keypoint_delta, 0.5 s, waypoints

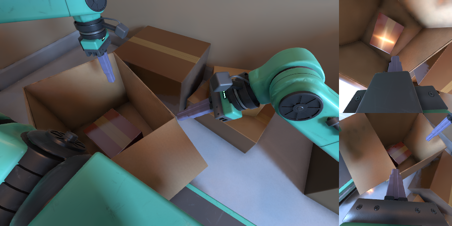R 34 324 223, -68 71 15, -4 -24 97, 0. L -191 342 385, 2 100 -7, 11 7 99, 0. Head 32 54. Camera 701, 0 81 58, 100 0 0

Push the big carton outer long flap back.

R500500500 L578500513507499511479501513
